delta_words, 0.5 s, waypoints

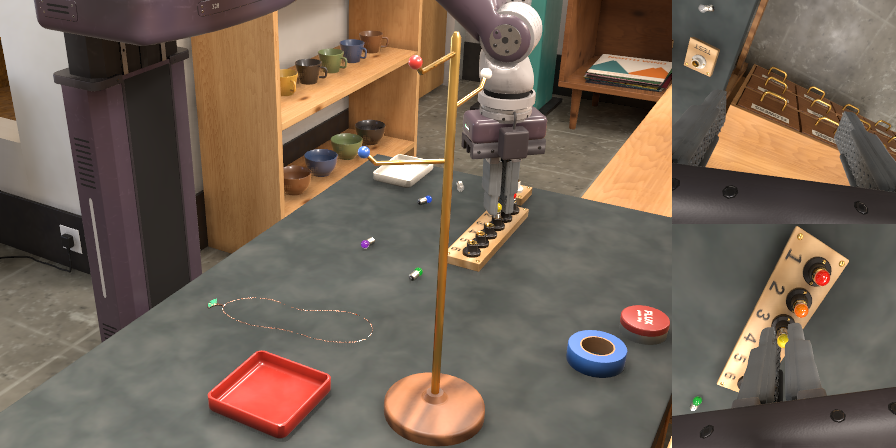R 211 476 1000, 1 100 -1, 99 -1 15, 10. L 272 324 1263, 0 100 -1, 26 1 97, 94. Camera 526, 0 45 89, 100 1 0

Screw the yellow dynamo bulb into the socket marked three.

R right 1 away 1 tipaway 1 cw 69 tipright 1 close 1 L right 0
